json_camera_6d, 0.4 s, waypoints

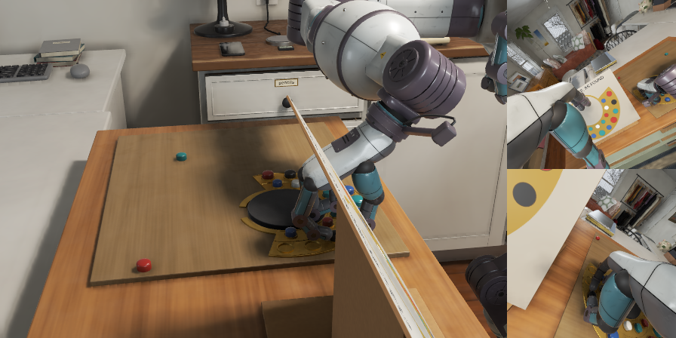R 116 96 874, 2 91 42, -100 4 -3, 5, tips 23 39 133, 29 72 136, 9 56 79. L 287 -87 539, 2 90 43, 99 -8 11, 119, tips 21 14 152, 30 -130 154, 6 -130 154. Base. Camera 479, -2 -90 -43
{"right": {"position": [0.116, 0.096, 0.874], "rotation": [0.046, 0.420, -0.906, -0.999, 0.039, -0.032], "gripper": 0.005, "thumb": [0.023, 0.039, 0.133], "index": [0.029, 0.072, 0.136], "middle": [0.009, 0.056, 0.079]}, "left": {"position": [0.287, -0.087, 0.539], "rotation": [-0.134, -0.419, 0.898, 0.991, -0.079, 0.111], "gripper": 0.119, "thumb": [0.021, 0.014, 0.152], "index": [0.030, -0.130, 0.154], "middle": [0.006, -0.130, 0.154]}, "base": [0.000, 0.000, 0.000]}

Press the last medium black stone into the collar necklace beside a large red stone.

{"right": {"position": [0.115, 0.086, 0.870], "rotation": [0.047, 0.422, -0.906, -0.999, 0.040, -0.033], "gripper": 0.006, "thumb": [0.023, 0.038, 0.133], "index": [0.029, 0.073, 0.136], "middle": [0.009, 0.056, 0.079]}, "left": {"position": [0.287, -0.087, 0.539], "rotation": [-0.134, -0.419, 0.898, 0.991, -0.079, 0.111], "gripper": 0.119, "thumb": [0.021, 0.014, 0.152], "index": [0.030, -0.130, 0.154], "middle": [0.006, -0.130, 0.154]}, "base": [0.000, 0.000, 0.000]}
